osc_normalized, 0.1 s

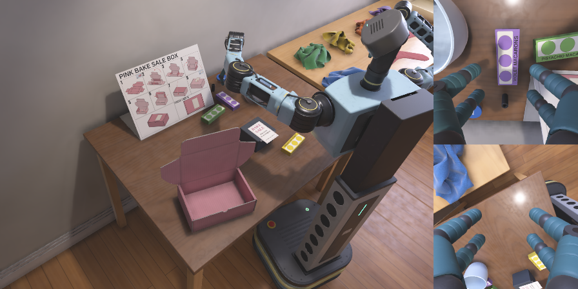R 310 -367 305, 0 0 -100, -98 21 0, 55, tips 18 -36 131, 19 36 131, -19 36 131, -19 -35 131. L 595 209 131, -1 0 -100, -28 96 0, 56, tips 18 36 131, 19 -37 131, -19 -36 131, -19 36 131. Base. Camera -522 893 1093, 59 -34 -73, -43 -90 7

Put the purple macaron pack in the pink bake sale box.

[0.001, -0.002, -0.001, 0.000, 0.000, 0.000, 0.00, 0.000, 0.000, 0.000, 0.000, 0.000, 0.000, 0.000, 0.000, 0.000, 0.000, 0.000, 0.000, 0.005, -0.002, -0.014, 0.000, 0.000, 0.000, 0.00, 0.000, 0.000, 0.000, 0.000, 0.000, 0.000, 0.000, 0.000, 0.000, 0.000, 0.000, 0.000, 0.000, 0.000, 0.000]
